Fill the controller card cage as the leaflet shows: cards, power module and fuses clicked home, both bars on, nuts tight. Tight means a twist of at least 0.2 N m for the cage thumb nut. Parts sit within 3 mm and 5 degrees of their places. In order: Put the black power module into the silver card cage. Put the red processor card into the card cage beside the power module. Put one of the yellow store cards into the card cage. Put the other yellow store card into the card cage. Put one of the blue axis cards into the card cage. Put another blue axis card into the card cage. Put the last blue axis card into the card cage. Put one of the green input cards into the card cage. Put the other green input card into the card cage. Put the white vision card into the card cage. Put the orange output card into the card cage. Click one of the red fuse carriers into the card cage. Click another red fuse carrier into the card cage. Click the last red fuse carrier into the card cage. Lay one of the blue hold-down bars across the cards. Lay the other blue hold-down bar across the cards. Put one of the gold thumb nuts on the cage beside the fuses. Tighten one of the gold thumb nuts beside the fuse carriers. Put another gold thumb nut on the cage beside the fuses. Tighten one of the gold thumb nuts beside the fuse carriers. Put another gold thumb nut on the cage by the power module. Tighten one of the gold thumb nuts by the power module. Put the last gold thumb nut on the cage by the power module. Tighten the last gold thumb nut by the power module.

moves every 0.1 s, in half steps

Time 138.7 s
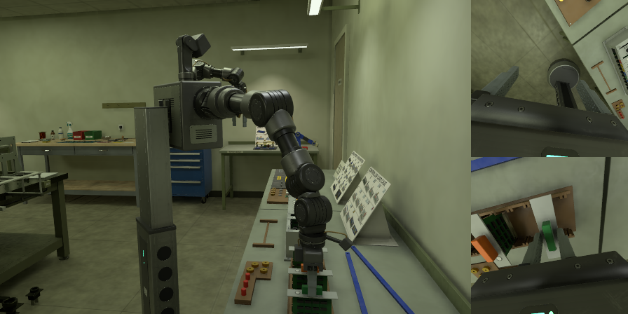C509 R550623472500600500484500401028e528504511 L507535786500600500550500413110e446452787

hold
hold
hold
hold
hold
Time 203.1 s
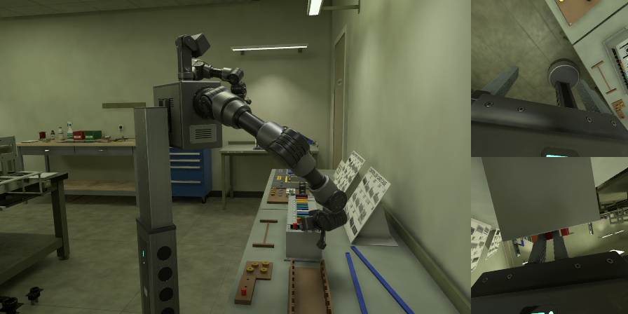C509 R567621595472542586405500469015e544536530 L507535787500600500550500413110e446452787

R500498500
hold
hold
hold
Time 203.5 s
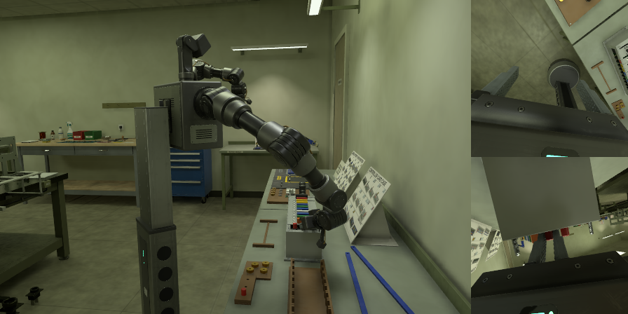C509 R567621595472543586405500469015e543535529 L507535787500600500550500413110e446452787

hold
R500498500500500500512
hold
hold
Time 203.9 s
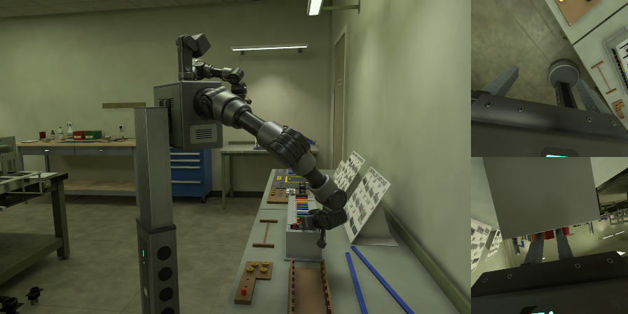C509 R567621595472543586405500469027e543535529 L507535787500600500550500413110e446452787

hold
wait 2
R500470500
R496442496
R485424481496494494500
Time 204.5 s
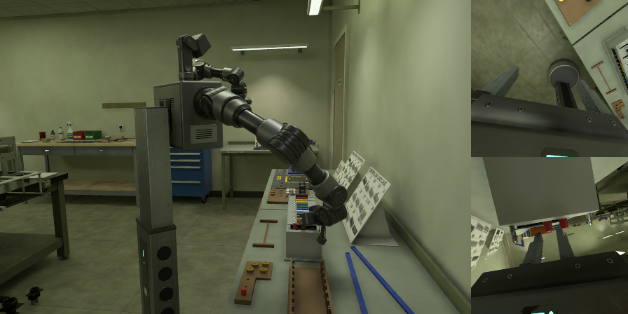C509 R567616595472543586405500469027e543531526 L507535787500600500550500413110e446452787

R468430464491488488500
R455456446485480481500
R445486435483476479500
R442502429481474479500
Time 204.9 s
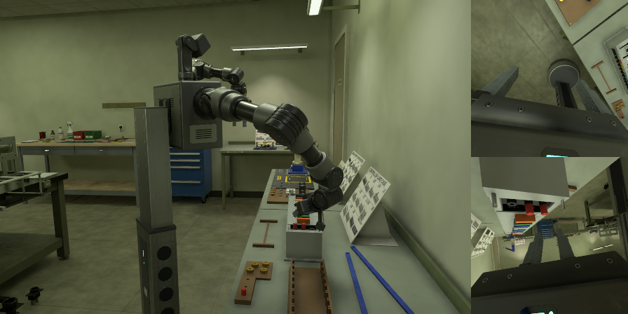C509 R559607586468554578410507458027e540515519 L507535787500600500550500413110e446452787

R442506427481474477500
R442506425481474477500
R442506425479474477500
R442506427479476477500
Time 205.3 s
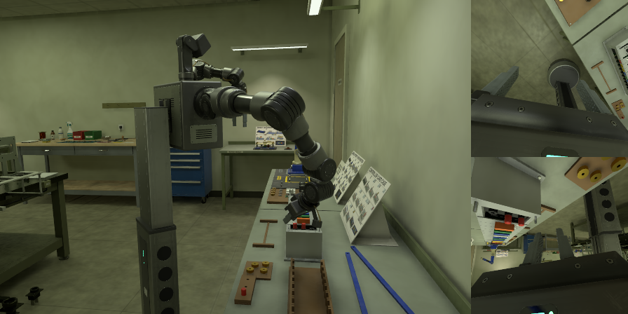C509 R548608571465569564420514441027e536504516 L507535787500600500550500413110e446452787

R442504427479474477500
R442504427481474477500
R444504427481474477500
R446504427481476477500
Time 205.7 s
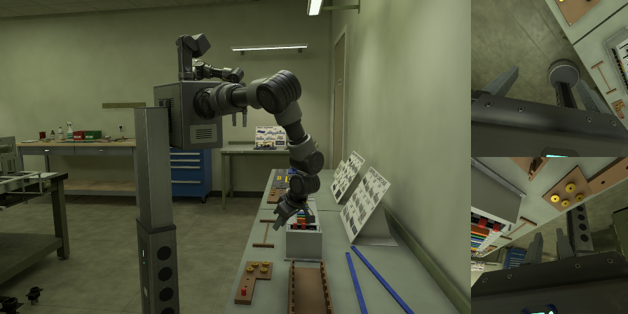C509 R537609556468582547434517426027e533492514 L507535787500600500550500413110e446452787

R446504425479476477500
R446504427479476477500
R446502427479474477500
R448502426481474477500
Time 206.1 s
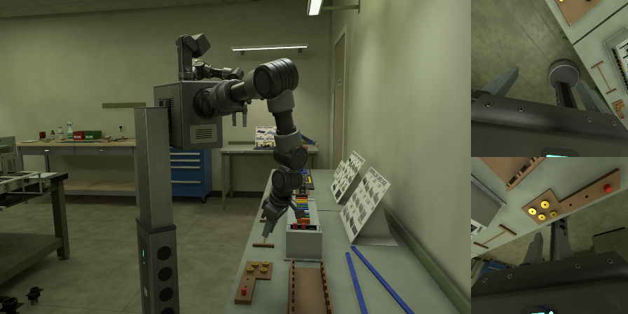C509 R526610542475592530451514414027e532483514 L507535787500600500550500413110e446452787

R448502426481474477500
R448502426481476477500e486482497
R446502425479476477500
R448504426479476475500
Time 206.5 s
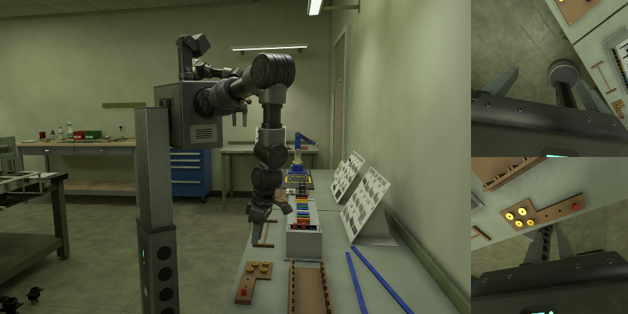C509 R516610527486598514468509406027e529479514 L507535787500600500550500413110e446452787

R448512428481476477500
R457540442483480481500
R470574455487484487500
R485600475494492492500
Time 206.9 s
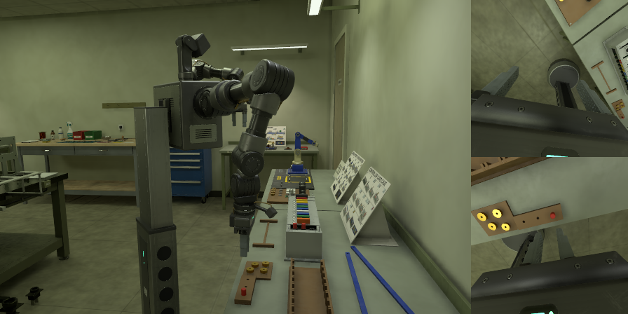C509 R507617515498600501483501401027e530489512 L507535787500600500550500413110e446452787

R496608490498496496500
R500594500
R500572502
R500540502
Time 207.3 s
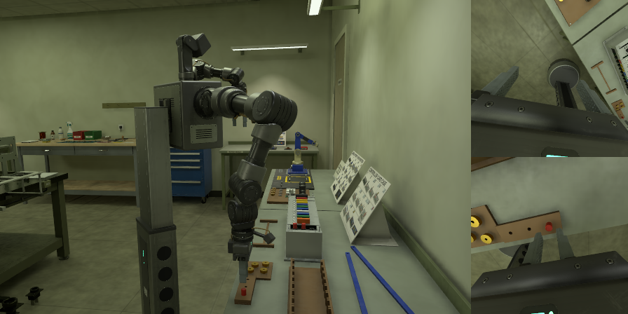C509 R507636513500600501485501401027e530508512 L507535786500600500550500413110e446452787

R498514502
hold
hold
hold
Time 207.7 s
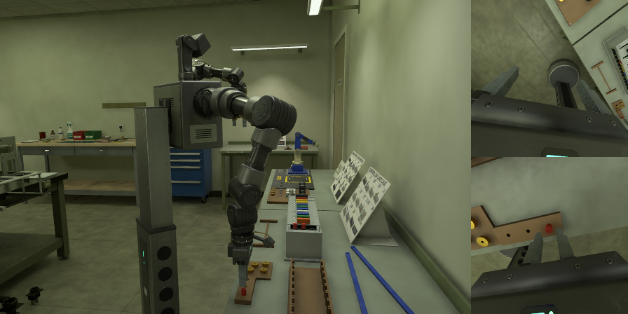C509 R506638514500600500485500401027e530510513 L507535787500600500550500413110e446452787

R500518502
R500536502
R498544504
R500538500
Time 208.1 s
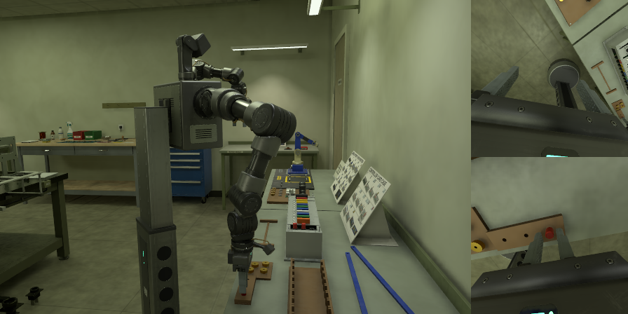C509 R506644514500600500485500401027e530515513 L507535787500600500550500413110e446452787

R500524500
hold
hold
R500500500498500500474
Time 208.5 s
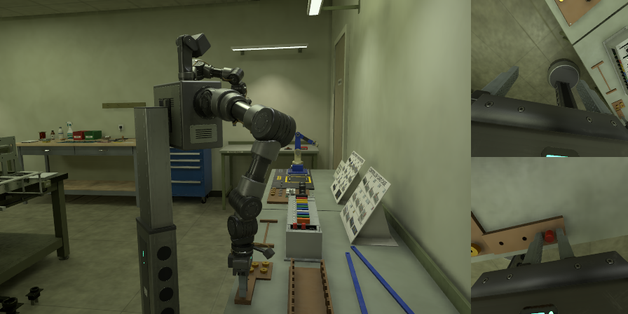C509 R506646514500600500485500401027e530518514 L507535787500600500550500413110e446452787

R500500500
hold
hold
hold
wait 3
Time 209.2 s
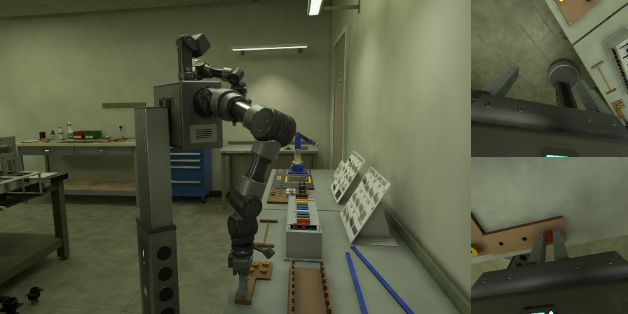C509 R506647514500600500485500401015e530518514 L507535787500600500550500413110e446452787

R500470500
R498438500
R498406500
R500392504
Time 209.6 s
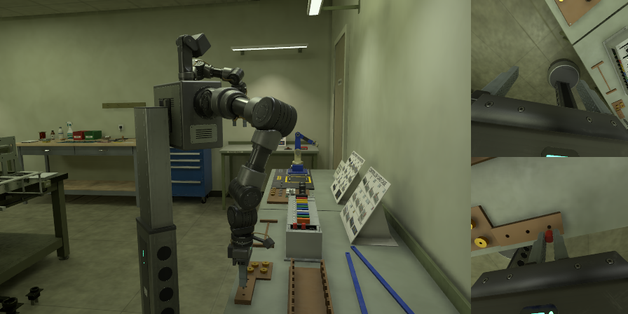C509 R506636514500600499485499401015e530508512 L507535786500600500550500413110e446452787

R504386508
R513390517
R532410536e488396507
R553432559
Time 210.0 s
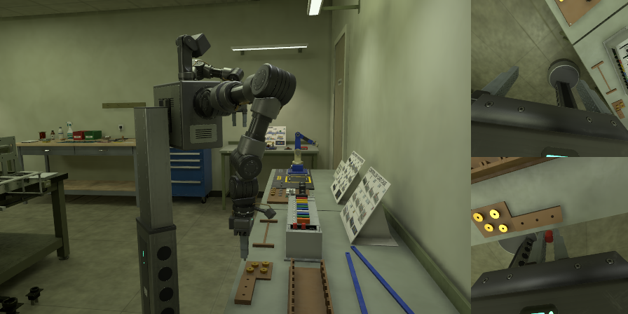C509 R509615517500600499485499401015e530486513 L507535787500600500550500413110e446452787

R566462577
R572484585
R576498586
R576500586
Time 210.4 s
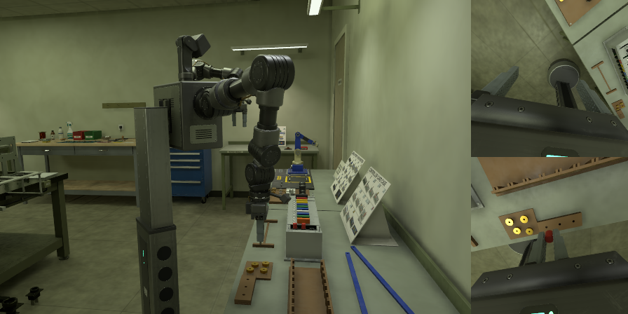C509 R523610534500600499485499401015e530480514 L507535787500600500550500413110e446452787

R576500586
R576500586
R576500586
R574500586
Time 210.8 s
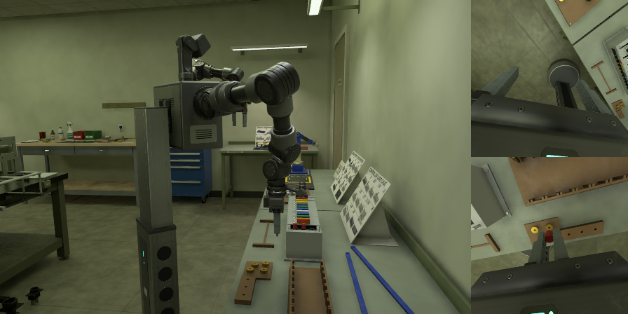C509 R538610551500600500484500401015e533489514 L507535787500600500550500413110e446452787

R574500586
R574500586
R576502586
R576502584
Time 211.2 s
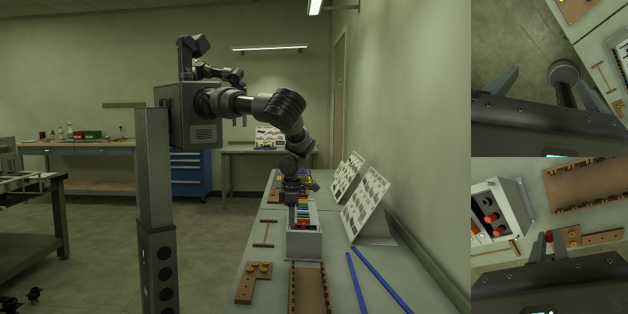C509 R553610568500600500484500401015e539509518 L507535787500600500550500413110e446452787

R576500586e553598559
R574500586e562574571
R574504588e568554579
R570510583e568534583
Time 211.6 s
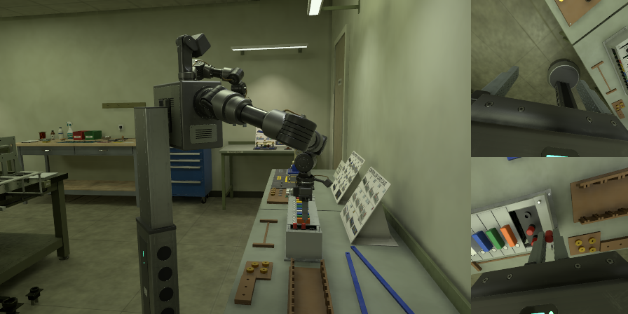C509 R568610585500600500484500401015e551525531 L507535787500600500550500413110e446452787

R551524558e547520560
R528538531e526512537
R508532510
R500514500
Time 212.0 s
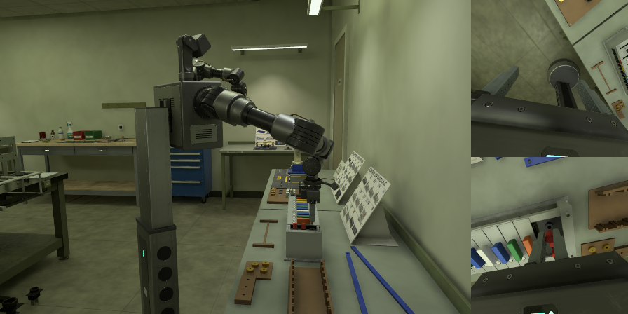C509 R575616594500600499485499401015e558528540 L507535787500600500550500413110e446452787

hold
R498500500
hold
hold
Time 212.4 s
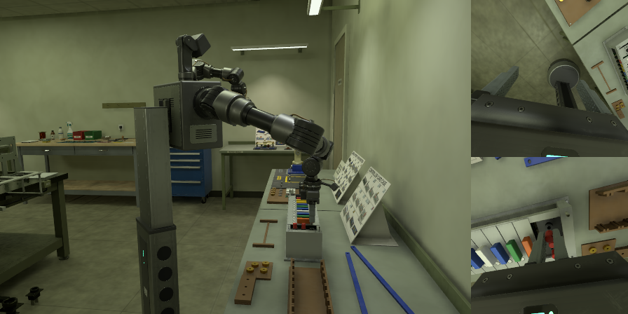C509 R575616594500600500484500401015e557528540 L507535787500600500550500413110e446452787

R500510502
R502520502e502502502
R500518500
hold
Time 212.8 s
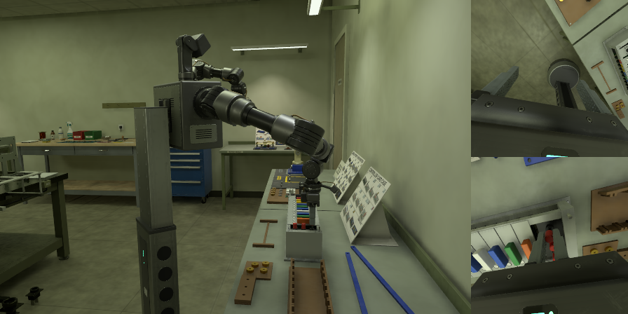C509 R575619594500600500485500401015e558529541 L507535787500600500550500413110e446452787

hold
R500498500
hold
R500500500
R500502498
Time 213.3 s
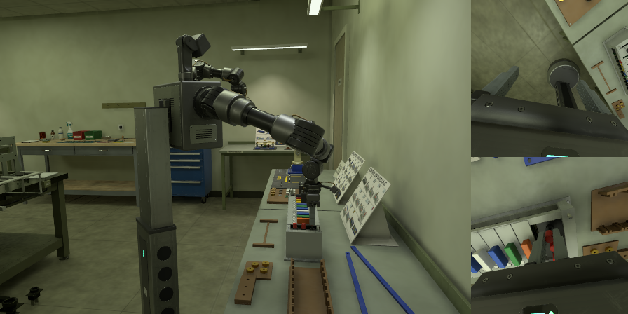C509 R575619594500600500484500401015e558529541 L507535787500600500550500413110e446452787

R500506498
R500510498
R500514500
R500516500
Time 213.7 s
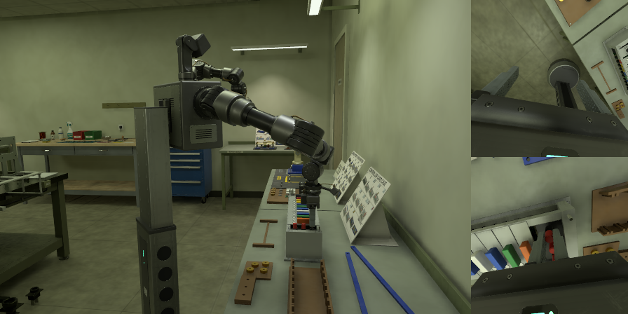C509 R575621594500600500484500401015e558529541 L507535787500600500550500413110e446452787

R500520500
R500524500
R500524500
hold
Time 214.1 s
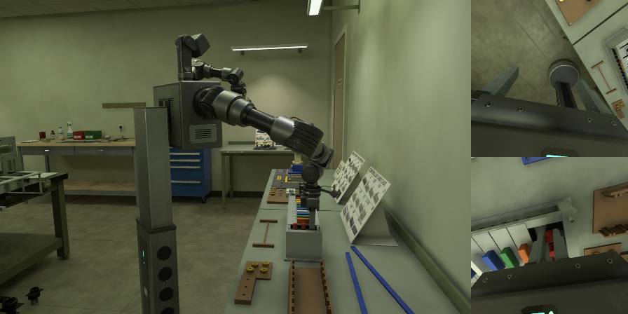C509 R575623594500600499484500401015e557531541 L506535787500600500550500413110e446452787

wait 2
R500506500
R500500500
R500498500
hold
